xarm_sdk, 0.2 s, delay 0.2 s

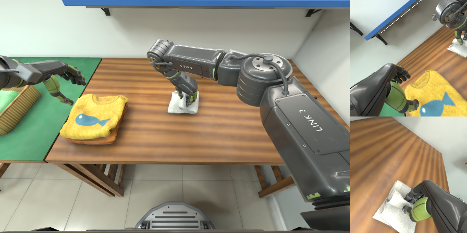R 557 -38 41, 10 10 -99, -12 -99 -11, 8, tips 15 36 123, 21 58 127, 3 59 126, -14 61 123, -31 63 112. L 447 311 172, 16 -11 -98, -97 17 -18, 61, tips 15 -9 124, 21 -85 126, 4 -85 125, -12 -84 122, -28 -87 109. Base. Head 0 52. Camera 98 3 487, 62 0 -78, 0 -100 0
right.set_servo_cartesian([556.6, -38.1, 41.0, -173.6, -4.8, -7.8])
right.set_gripper_position(71)
right.move_thumb(15.0, 35.8, 123.4)
right.move_index(21.5, 58.5, 126.6)
right.move_middle(2.6, 59.2, 125.9)
right.move_ring(-13.9, 61.1, 123.5)
right.move_little(-30.6, 62.9, 111.8)
left.set_servo_cartesian([447.1, 310.9, 171.8, -169.6, -4.3, -100.6])
left.set_gripper_position(537)
left.move_thumb(15.4, -9.1, 124.1)
left.move_index(20.8, -84.8, 125.7)
left.move_middle(3.9, -84.7, 124.7)
left.move_ring(-12.2, -84.4, 121.8)
left.move_little(-27.8, -86.8, 108.8)
base.move(0.0, 0.0, 0.0)
head.move(-0.1, 51.5)

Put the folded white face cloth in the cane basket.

right.set_servo_cartesian([556.7, -38.3, 41.1, -173.6, -4.8, -7.8])
right.set_gripper_position(549)
right.move_thumb(15.2, 8.9, 123.8)
right.move_index(20.6, 84.8, 124.9)
right.move_middle(3.7, 84.8, 125.2)
right.move_ring(-12.8, 84.4, 121.8)
right.move_little(-28.0, 86.1, 109.2)
left.set_servo_cartesian([447.1, 311.0, 171.8, -169.6, -4.2, -100.6])
left.set_gripper_position(539)
left.move_thumb(15.4, -9.2, 124.1)
left.move_index(21.0, -85.3, 125.4)
left.move_middle(4.0, -84.8, 124.7)
left.move_ring(-12.2, -84.6, 121.8)
base.move(0.2, 0.0, 0.0)
head.move(0.1, 51.5)
